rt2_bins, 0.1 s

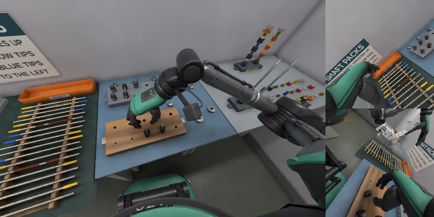R 343 -2 98, -1 3 -100, 1 100 3, 28, tips 14 25 124, 24 69 125, 6 69 125, -10 42 58, -22 41 51. L 408 385 247, 0 0 -100, -100 0 0, 96, tips 15 12 123, 21 -106 124, 4 -106 125, -13 -107 122, -28 -104 102. Camera 164 -15 421, 57 -14 -81, -18 -98 4

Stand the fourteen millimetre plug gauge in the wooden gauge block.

0 145 130 130 128 128 120 171 128 128 128 128 128 128 128 128 128 128 128 130 128 128 129 128 128 128 128 128 128 0 128 128 128 128 128 128 128 128 128 128 128 128 128 128 128
